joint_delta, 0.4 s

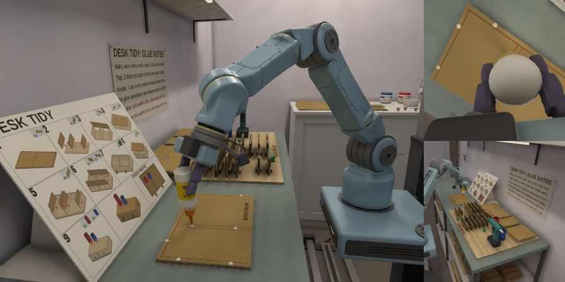R joints -33 34 18 81 -28 48 -4, 527 452 965, 31 31 -90, 73 -69 1, 37. Torso joints 404. Base. Camera 381 976 1205, 18 -95 -26, -98 -18 -3

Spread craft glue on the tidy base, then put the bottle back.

R500499500500500501499490 B500500500
